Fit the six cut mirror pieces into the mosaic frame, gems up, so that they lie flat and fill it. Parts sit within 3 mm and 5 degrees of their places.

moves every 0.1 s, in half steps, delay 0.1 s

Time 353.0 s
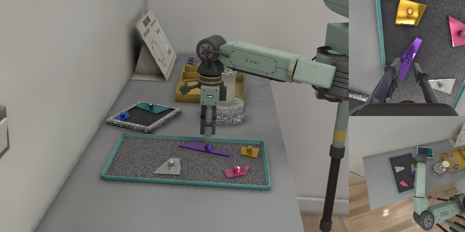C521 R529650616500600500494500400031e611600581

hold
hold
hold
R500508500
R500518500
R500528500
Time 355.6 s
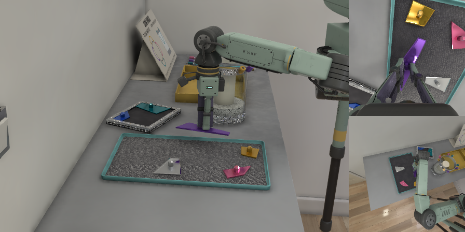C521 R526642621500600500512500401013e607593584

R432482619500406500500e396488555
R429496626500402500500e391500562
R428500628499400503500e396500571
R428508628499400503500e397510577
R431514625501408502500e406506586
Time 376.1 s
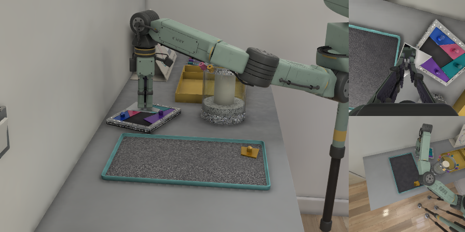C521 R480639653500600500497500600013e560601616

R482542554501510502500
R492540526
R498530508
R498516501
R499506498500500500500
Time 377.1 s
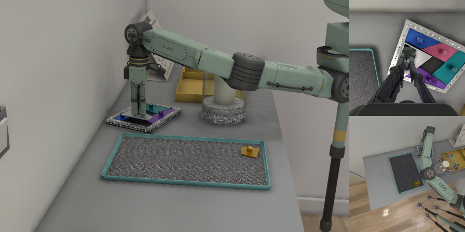C521 R476650666500600500510500599013e554606623

R500506500
R500514500
R500520500
R500518500500502500500
R500514500
R500512500
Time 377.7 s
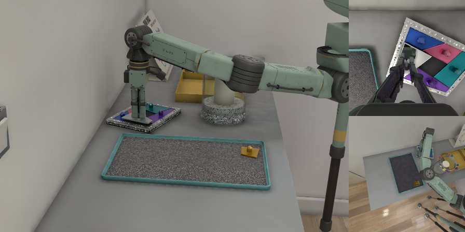C521 R476654666500600500511500599013e554608622

R500510500
R502508499
R502506499
hold
R500502500
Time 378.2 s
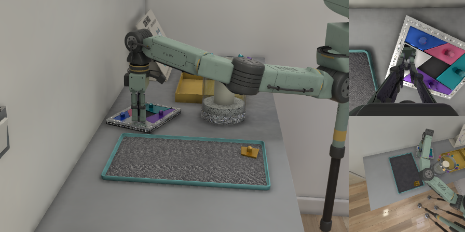C521 R476656666500600500511500599013e554609622

R500502500
hold
R500502500
hold
hold
R500502500500500500513
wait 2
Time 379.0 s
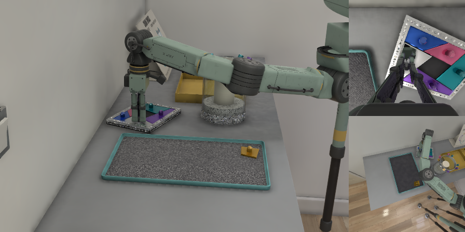C521 R476657665500600500511500599013e554609622

hold
hold
hold
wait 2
R500484500500500500505
R502464499
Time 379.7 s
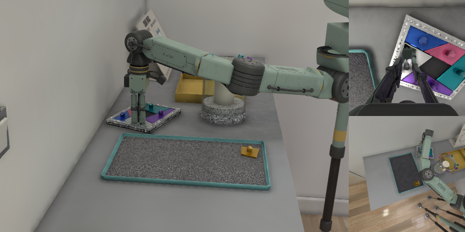C521 R476657666500600500511500599026e554609622

R509440495500498500500
R517428486500496500500
R540436466500494500500
R567456443500490500500
R591476425500484500500
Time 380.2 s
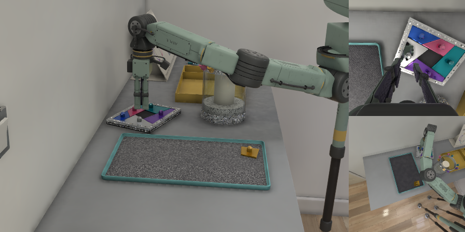C521 R482642661500600500508500600031e561601615

R605492417502480499500
R613500412501478497500
R615500416501478497500
R617502419501478497500e620482424
R618502424501478497500e627474437
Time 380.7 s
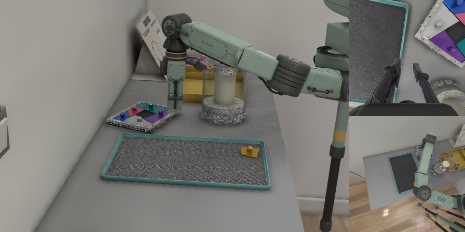C521 R507639641499600500491500600031e582601594

R623504425501478497500e634484444
R623504432501478497500
R624506434501480497500
R625508436501482497500
R610520446501488497500e625520484
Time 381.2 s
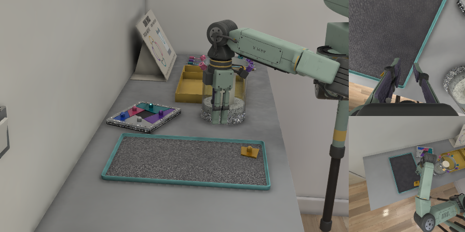C521 R539640623499600500472500596031e617598580

R590534456e613498500
R559544471501498497500e576498505
R531542485e540504502
R509532495e511512499
R503522498e501512497
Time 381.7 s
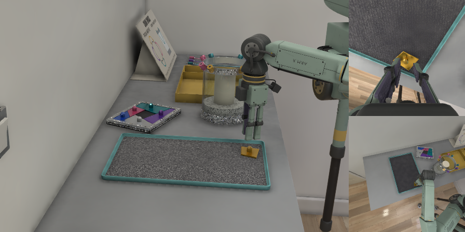C521 R559648613499600500467500594031e641601578

hold
R500502500
hold
hold
R500510500
R503520501
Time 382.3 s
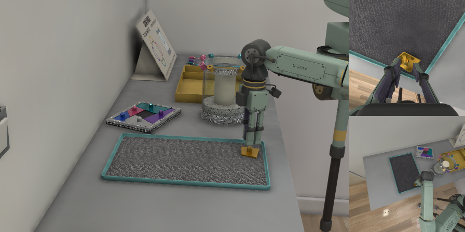C521 R559651613500600500467500594031e642603578

R503528501
R503530501500500500492
R503524501
R503516501
R500506500
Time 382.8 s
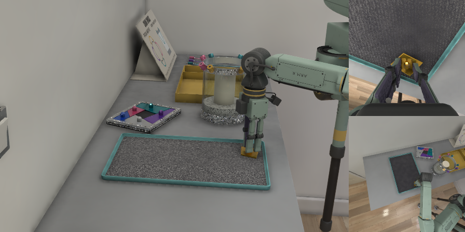C521 R560658613500600500467500594025e642606577

hold
hold
R500500500500500500477
hold
hold
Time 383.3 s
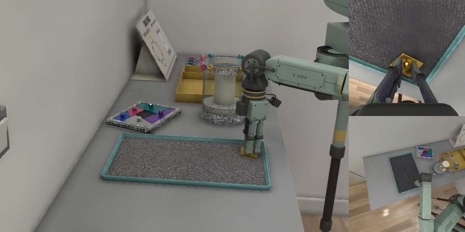C521 R560658613500600500467500594021e642606577

hold
hold
hold
hold
hold
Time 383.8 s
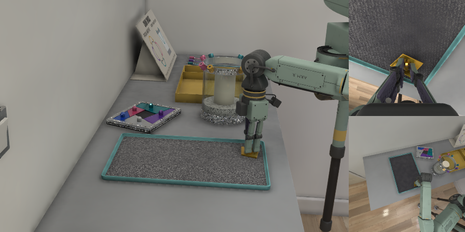C521 R560658613500600500467500594013e642606577

hold
hold
R500484500
R498466501
R495442503
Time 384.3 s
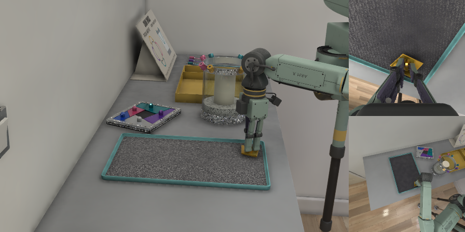C521 R560656613500600500467500594013e642606577

R487426510499502498500
R467428526499506498500
R441444543500508500500e425456510
R416468559500512500500e396462516
R400488571500516500500e377474519
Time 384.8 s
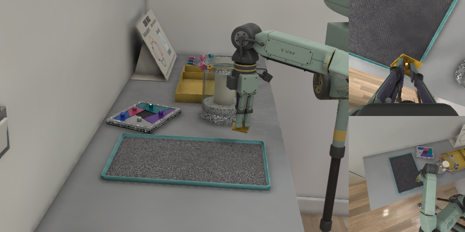C521 R550640619500600500471500596013e632596579

R393498579501520502500e369482529
R393500582501520502500e371490537
R394502584501520502500e373498545
R392502585499520503500e377500554
R394502588499520503500e384500564
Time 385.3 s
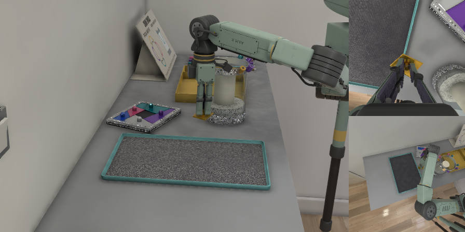C521 R523639640501600500488500599013e599592588

R399502590499520503500
R402504591499520503500
R404506594501520502500
R406506597501518502500
R413508598500514504500
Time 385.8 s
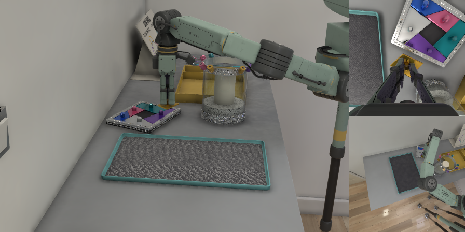C521 R496640665502600500506500600013e569593608

R423520588500508504500
R437534571499504503500
R460540543
R481540523
R492532507
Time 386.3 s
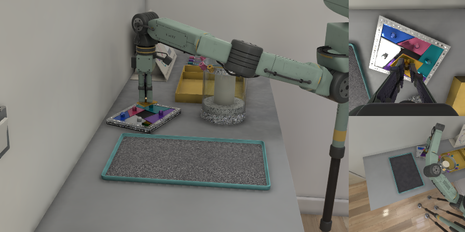C521 R481647683501600500511500599013e553598630

R497520499
hold
R500502500
hold
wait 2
R500508500
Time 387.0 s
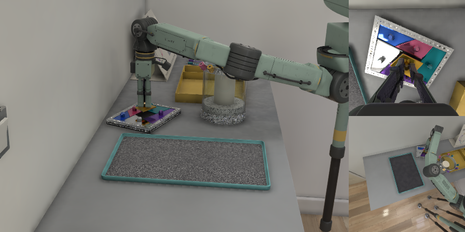C521 R480650683500600500511500599013e552600630

R500516500
R500520500
R502518499
R502514499
R499512498
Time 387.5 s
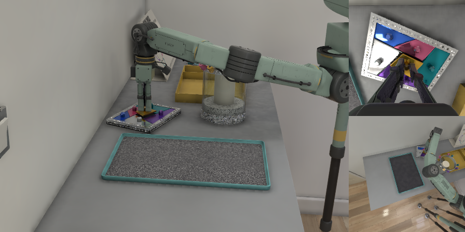C521 R480654683500600500511500599013e552602629

R499510498
R500508500
R500506500
R498506501
hold
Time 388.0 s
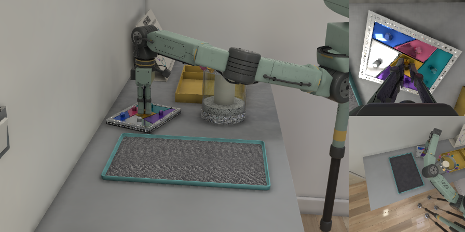C521 R480656683500600500511500599013e552603629

hold
hold
R500502500500500500513
hold
hold
hold
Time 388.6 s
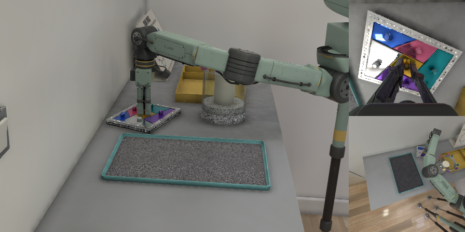C521 R480657683500600500511500599019e552603629

hold
hold
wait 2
R500484500500500500505
R500466500500500500540
R500438500500500500540
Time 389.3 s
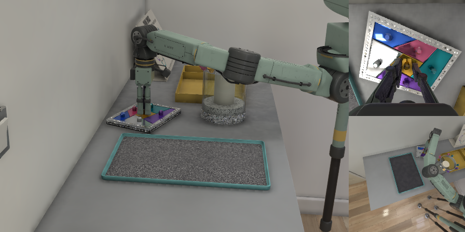C521 R480654683500600500511500599031e552602630

R500416500500500500539
R501404502
R501404502
R500426500
R500448500
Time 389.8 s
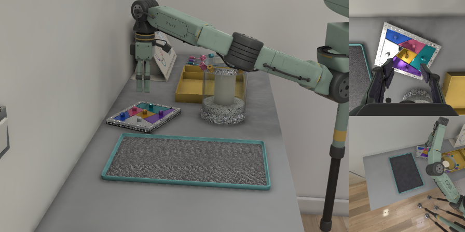C521 R480633683500600500511500599069e553594634

R500472500
R500484500
R500492500
hold
hold
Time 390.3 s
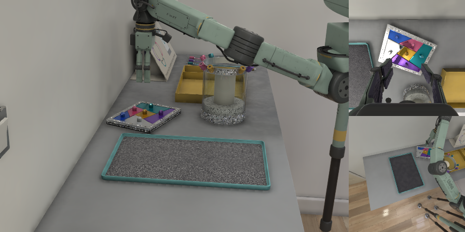C521 R480627683500600500511500599070e553590637

hold
hold
hold
hold
hold
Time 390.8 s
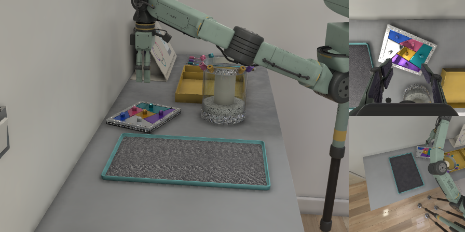C521 R480627683500600500511500599070e553590637

hold
hold
hold
hold
hold
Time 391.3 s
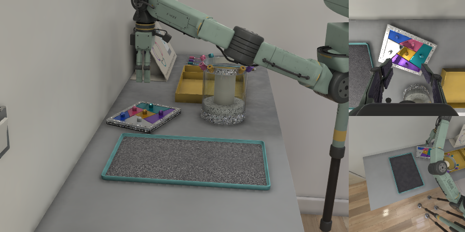C521 R480627683500600500511500599070e553590637

done
